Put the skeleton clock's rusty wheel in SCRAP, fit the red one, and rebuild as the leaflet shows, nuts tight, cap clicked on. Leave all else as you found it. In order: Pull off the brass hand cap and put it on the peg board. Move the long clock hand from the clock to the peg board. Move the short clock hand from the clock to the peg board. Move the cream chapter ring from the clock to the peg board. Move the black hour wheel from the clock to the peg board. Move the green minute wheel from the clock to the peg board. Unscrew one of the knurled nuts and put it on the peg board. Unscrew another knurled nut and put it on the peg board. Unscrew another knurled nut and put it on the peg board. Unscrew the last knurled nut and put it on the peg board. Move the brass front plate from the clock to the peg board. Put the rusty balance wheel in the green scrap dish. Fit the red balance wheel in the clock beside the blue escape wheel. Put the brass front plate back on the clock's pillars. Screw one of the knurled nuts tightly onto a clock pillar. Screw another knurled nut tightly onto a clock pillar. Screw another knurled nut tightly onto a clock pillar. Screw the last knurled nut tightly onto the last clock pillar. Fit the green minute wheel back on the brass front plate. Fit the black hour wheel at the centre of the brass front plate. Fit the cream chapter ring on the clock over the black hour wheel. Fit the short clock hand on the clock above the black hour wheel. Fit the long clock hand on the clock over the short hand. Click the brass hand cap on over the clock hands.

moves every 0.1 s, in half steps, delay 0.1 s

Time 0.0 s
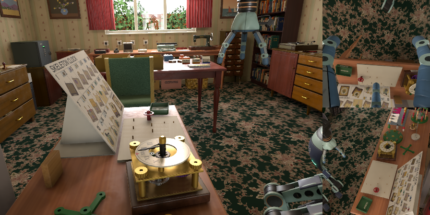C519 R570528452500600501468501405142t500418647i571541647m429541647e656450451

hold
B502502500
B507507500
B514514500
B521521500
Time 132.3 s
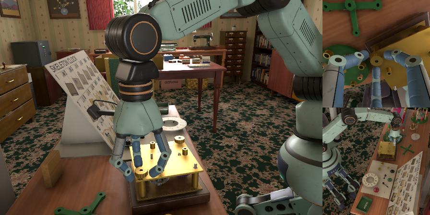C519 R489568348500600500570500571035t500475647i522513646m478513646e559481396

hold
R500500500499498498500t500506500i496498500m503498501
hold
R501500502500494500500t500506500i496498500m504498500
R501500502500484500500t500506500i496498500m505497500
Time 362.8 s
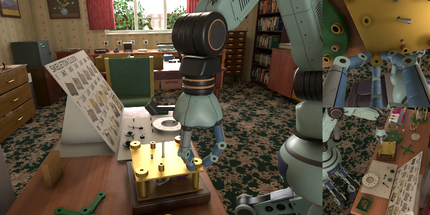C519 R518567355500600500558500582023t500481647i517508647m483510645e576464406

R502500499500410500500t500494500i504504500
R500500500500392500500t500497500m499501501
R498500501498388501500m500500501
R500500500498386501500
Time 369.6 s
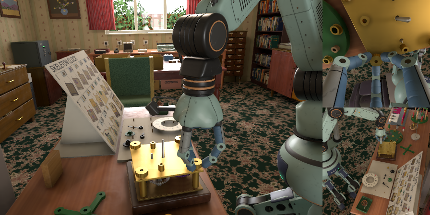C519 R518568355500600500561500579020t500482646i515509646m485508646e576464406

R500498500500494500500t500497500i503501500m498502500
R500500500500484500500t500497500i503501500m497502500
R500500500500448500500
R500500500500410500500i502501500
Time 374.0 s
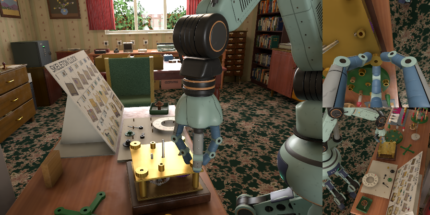C519 R518568355500600500574500433019t500482646i515509646m485509646e576464406

R501500502500614500500m512491493
R501500502500612500500
R500500500499614498500
R501498502499614498500
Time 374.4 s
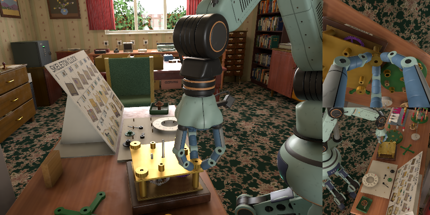C519 R518568355499600500499500400019t500482646i515509646m485509646e576464406

R503500501502614499500
R502500499502614499500
R500500500499612498500
R500500500499612498500
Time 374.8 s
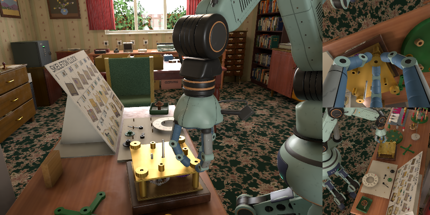C519 R518568355500600500424500435019t500483646i515509646m485509646e576464406

R502500499500612500500
R502500499500614500500
R503498501500614500500i489492494m513490493
R502500499500614500500
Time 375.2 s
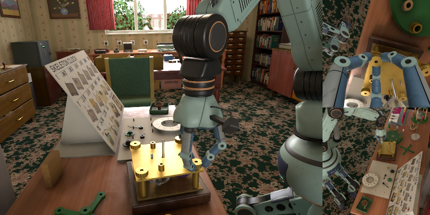C519 R518568355500600500401500514019t500483646i515509646m485509646e576464406

R502500499500612500500
R502500499499612498500
R502500499499614498500
R502500499500614500500
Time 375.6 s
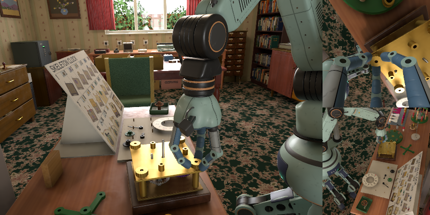C519 R518568355500600500445500584019t500483646i515509646m485509646e576464406

R502500499500612500500
R500500500500612500500
R499500498500612500500
R499500498500604500500
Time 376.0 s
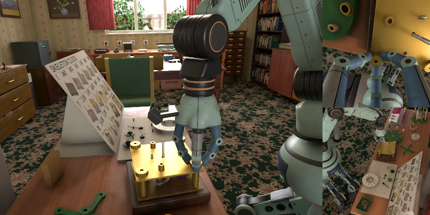C519 R518568355500600500526500597019t500482646i516509646m485509646e576464406

R500500500500566500500
hold
R500500500500504500500t500509496i490494495m509491494
Rt500507497i492495496m507492496
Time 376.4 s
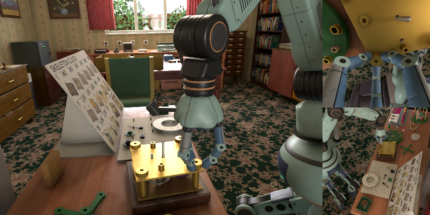C519 R518568355500600500561500579019t500482646i516509646m485509646e576464406

Rt500505498i494496497m505494497
R500498500500498500500t500502499i498499499m502498499
R499498498500496500500t500499500i501501500m500501500
R499500498500492500500t500497500i503502500m498502500
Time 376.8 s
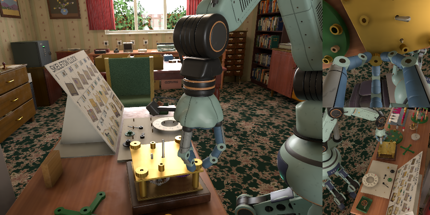C519 R518568355500600500561500579021t500481646i516509646m484509647e576464406

R500500500500484500500m498502500
R500500500500448500500
R500500500500410500500i501500500m498501500
R500500500500390500500t500499500m498501500
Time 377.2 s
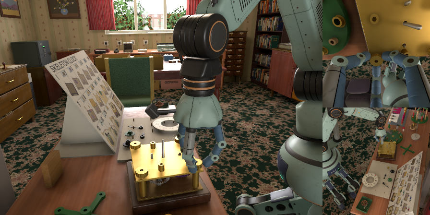C519 R518568355500600500536500593027t500478646i519511646m482511647e576464406

R500500500500388500500i501501500
R500500500498386501500t500499500
R500500500498386501500t500499500
R500500500501388502500
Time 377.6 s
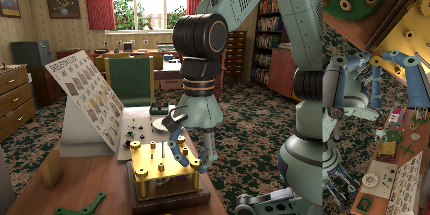C519 R518568355500600500455500589029t500477646i519511646m480512647e576464406

R500500500501386502500
R500500500500388500500
R500500500500388500500
R500500500500388500500
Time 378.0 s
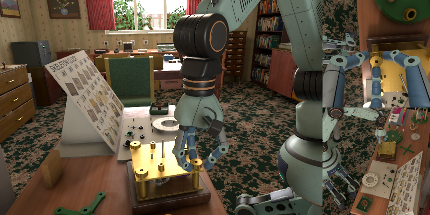C519 R518568355500600500403500526030t500477646i520512646m480512647e576464406

R500500500500386500500
R500500500500388500500
R500500500500386500500
R500500500500388500500
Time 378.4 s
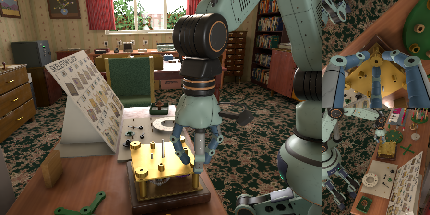C519 R518568355500600500417500445030t500477646i520512646m480512647e576464406

R500500500498388501500
R500500500498386501500
R500500500501386502500
R500500500501388502500
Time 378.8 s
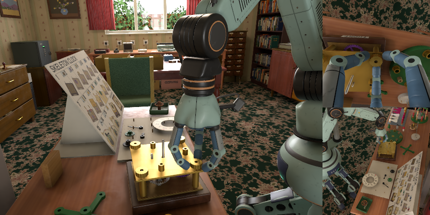C519 R518568355500600499486499401030t500477646i520512646m480512647e576464406

R500500500500388500500
R500500500500388500500
R500500500501388502500
R500500500499386503500
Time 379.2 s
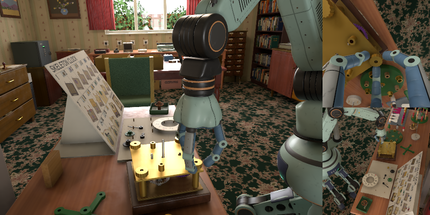C519 R518568355500600500564500423030t500477646i520512646m480512647e576464406

R500500500498386501500
R500500500500386500500
R500500500500388500500
R500500500501388502500
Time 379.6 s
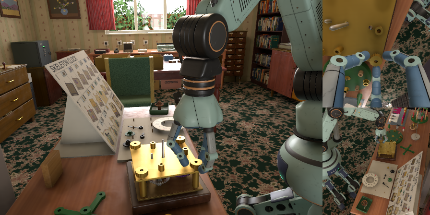C519 R518568355500600500600500497030t500477646i520512646m480512647e576464406

R500500500501394502500
R500500500500434500500
R500500500500476500500
hold
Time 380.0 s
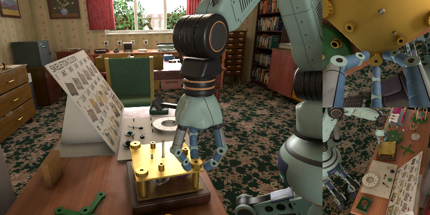C519 R518568355500600500584500555030t500477646i520512646m480512647e576464406

hold
R500500500500506500500t500505500i497498500m504497500
R500500500499516498500
R500500500499552498500t500505500i497498500m505497500
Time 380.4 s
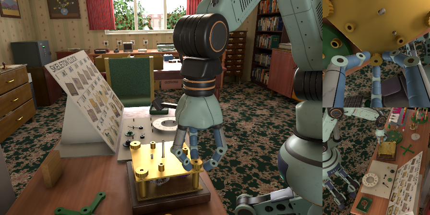C519 R518568355500600500585500553026t500479647i518511646m482511647e576464406

R500500500500590500500t500499500i497498501m505497500
R500500500500610500500i500500501m505497500
R500500500500614500500t500505498i496498498m505497497
R500500500500612500500t500512496i488494494m512493493
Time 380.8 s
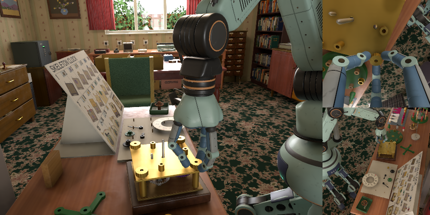C519 R518568355500600499599500489023t500479647i518509647m485509648e576464406

R500500500501614497500t500516493i482491489m518489488
R500500500501614497500t500515493i481491489m519488488
R500500500500614500500
R500498500500614500500i482492490
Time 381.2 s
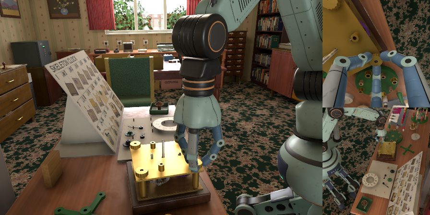C519 R518568355500600500558500419019t500482646i516508646m486509647e576464406

R500498500499616498500
R500500500499612498500
R500498500500612500500
R502498499501612497500
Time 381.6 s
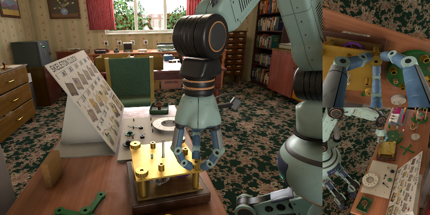C519 R518568355500600499477499403019t500482646i516508646m486509647e576464406

R502498499501612497500
R500498500500600500500
R502498499500586500500
R502498499499580498500
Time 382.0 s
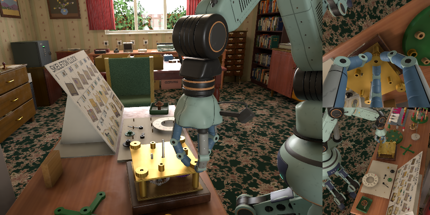C519 R518568355500600500415500447019t500482646i516508646m486509647e576464406

R500498500499578498500
R500498500500578500500
R502498499500580500500i482493490m518488488
R502498499500578500500
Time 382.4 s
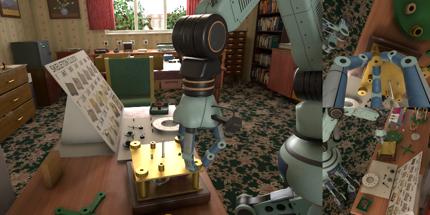C519 R518568355500600500400500503019t500483646i516508646m486509647e576464406

R500498500500578500500
R500498500500578500500
R500498500500580500500
R500498500500580500500
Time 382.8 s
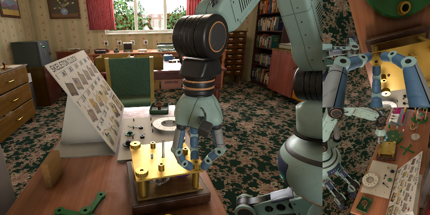C519 R518568355500600500418500558019t500483646i516509646m486509647e576464406

R502498499500580500500
R502498499500578500500
R500498500499578498500
R500498500499580498500
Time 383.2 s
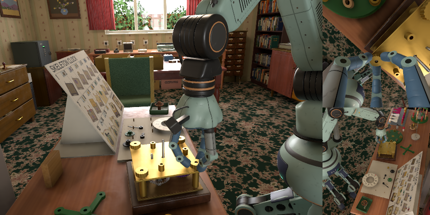C519 R518568355500600500464500593019t500483646i516509646m486510647e576464406

R500498500500580500500
R502498499500578500500
R500498500500578500500t500514493i481494490m517486488
R500498500500580500500
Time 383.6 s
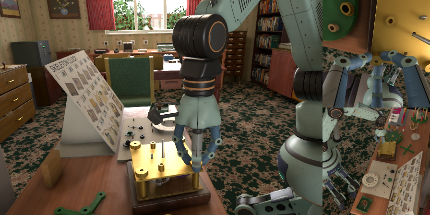C519 R518568355500600499523500597019t500483646i517508646m488511646e576464406

R500498500500574500500i479495490m514484489
R500500500500486500500
Ri478497490m512482490
hold
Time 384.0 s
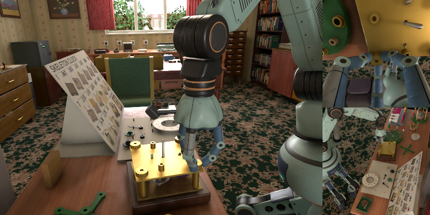C519 R518568355500600499539501592018t500483646i516509646m488511646e576464406

hold
hold
R500500500500532500500
R500500500502560499500
R500500500502546499500
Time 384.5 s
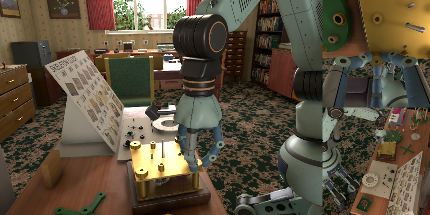C519 R518568355500600499545501589018t500483646i516509646m487511646e576464406

hold
Ri479498490m512481490
hold
Rt500511494i485495493m511489492
Rt500504498i494499498m503495498
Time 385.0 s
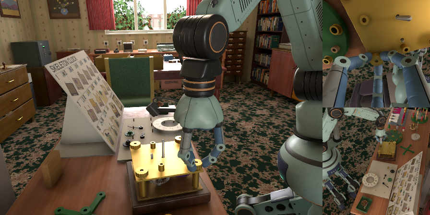C519 R518568354500600500562500579018t500483646i517507646m489512646e576464406

Rt500499500i501501500m499500500
R498498501t500497500i502502500m497501500
Rt500495500i503503500m495502500
Rt500493500i504505500m490501500
Rt500495500i502504500m491500500
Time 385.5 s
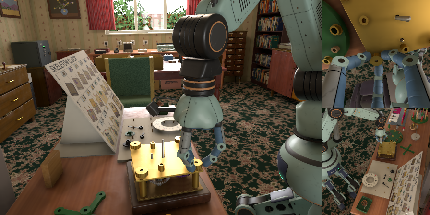C519 R518568355500600500562500578025t500479646i520508646m487514646e576464406

Rm494499500
hold
hold
R500498500t500500501
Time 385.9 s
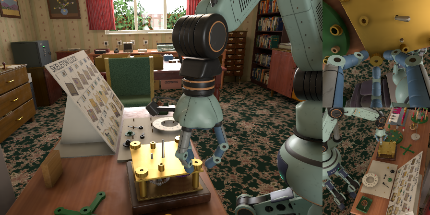C519 R518568355500600500562500578035t500474646i522512646m478513646e576464406

R500486500
R502470499
R502454499
R501444502
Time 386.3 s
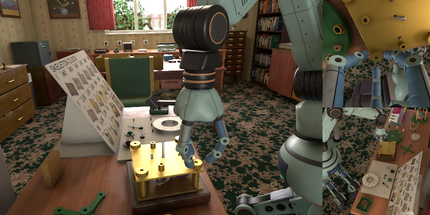C519 R518563355500600500562500578035t500474647i522512646m478513646e577463407

R500450500
R500464500
R500482500
R500494500
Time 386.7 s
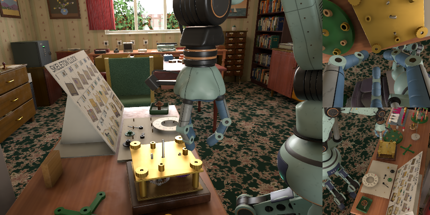C519 R518554355500600500562500578035t500474647i522512646m478513646e580461409

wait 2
Ri501501501m500500501
Rt500492502i507505503m493504503
Rt500474505i523513505m477513505
Rt500456502i538522502m462522502
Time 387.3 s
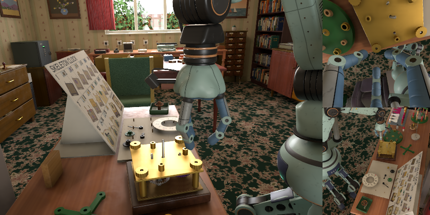C519 R518554355500600500562500578044t500469648i526515648m474515648e580461409

Rt500458498i540523497m460523497
Rt500470495i528516495m472516495
Rt500485496
hold
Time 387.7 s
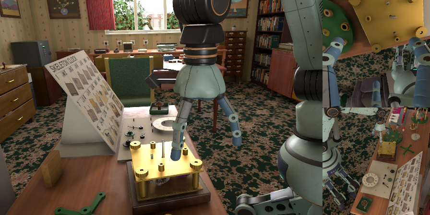C519 R518554355500600500562500578141t500421648i568539648m432540648e580461409

hold
hold
R488500520500486500500t500506500i495497500m505497500
R474500541500472500500t500513500i490494500m510494500
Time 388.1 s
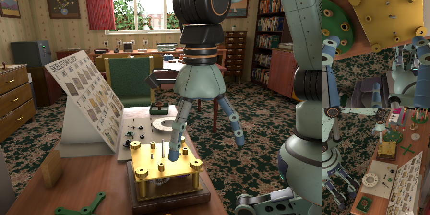C519 R518554355500600500561500579142t500418647i570540647m430541647e580461409

R460500562500456500500t500512500i490495500m510494500
R451500578500442500500t500509499i491495499m509495499
R445500588498436501500t500506500i491495500m509495500
R444500591499436503500t500505500i491494500m509494500
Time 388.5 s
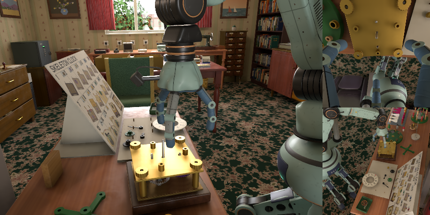C519 R509554369501600500530500596117t500433646i557533647m443534647e579461413

R444500591501434502500t500505500i490494500m510494500
R445500588501434502500t500507500i490494500m510494500
R443502589501434502500t500508500i490494500m510494500
R445500588501434502500t500508500i490494498m510494498
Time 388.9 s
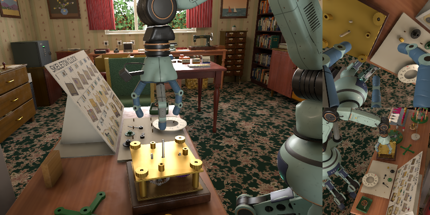C519 R497554389500600499482501598094t500440647i546526647m454526647e575463418

R443500589501432502500t500508500i490494494m510494494
R445500588501434502500t500508500i490494490m510494490
R445500588501434502500t500508500i489494488m511494488
R443502589503434501500t500512495i490494492m510494492
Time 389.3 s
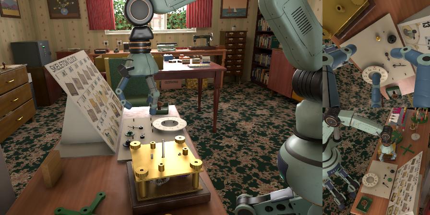C519 R485554409500600499437501578066t500451647i532518639m468518639e569467423

R444512586503434501500t500512491i490495496m510494496
R449526579501436502500t500512488i491495498m509495498
R461546563501440502500t500512490i495497499m505497499
R473564544501444502500t500509495i496498500m504498500
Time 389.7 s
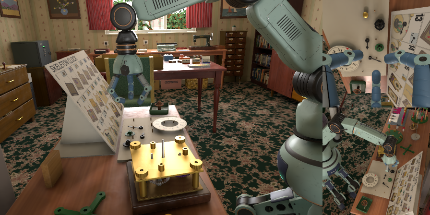C519 R473558427500600499408500540038t500466636i520512633m479512633e560474428

R486576521501446502500t500507498
R495580507501450502500t500505500i498499500m502499500
R498570501501458502500t500504500
R499552498500468500500t500503500
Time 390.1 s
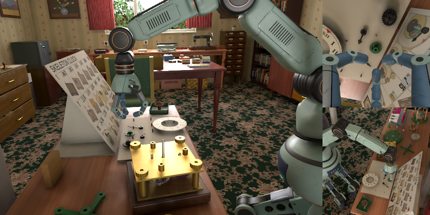C519 R471574431500600500400500502028t500476633i518510633m482510633e554481430

R500528500500482500500t500504499i497498498m503498498
Rt500503500i500499500m501500500
Rt500502499i497498499m503498499
Rt500501500i501501501m499501501
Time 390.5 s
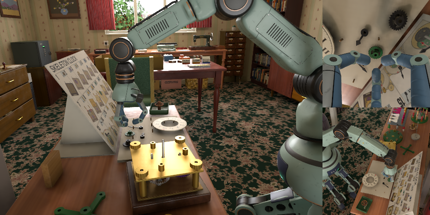C519 R471579431500600500400500491022t500480632i516509632m484510632e552483431

R502502499
R503520501t500500501
R503538501
R503542501
R501534502
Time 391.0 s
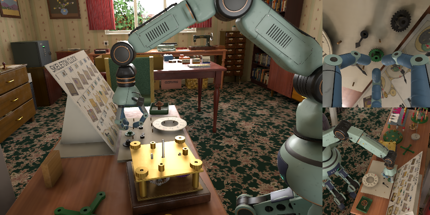C519 R471583431500600500400500491023t500480633i517510633m483510633e551484431

R501520502
R500506500
hold
hold
